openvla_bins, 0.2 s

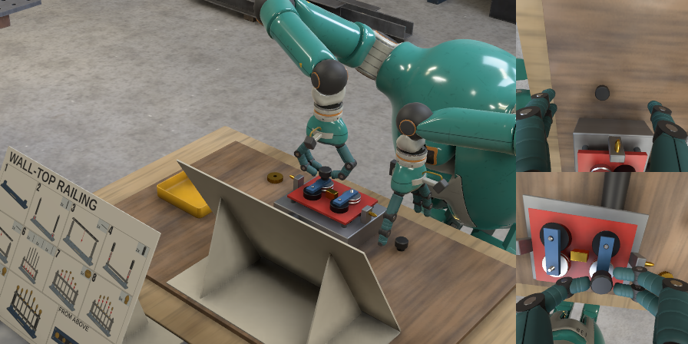R 145 7 1856, 0 85 53, -86 -27 43, 28, tips 0 -23 129, 12 22 131, -12 22 131. L 299 104 1763, -1 86 51, -66 38 -65, 126, tips 0 76 145, 12 -74 147, -12 -74 147. Base. Camera 1082, 1 -85 -52

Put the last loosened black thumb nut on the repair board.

128 128 128 128 126 127 36 128 129 128 128 126 128 128 126 128 128 128 128 128 128 128 255 128 128 128 128 128 128 128 128 128 128 128 128
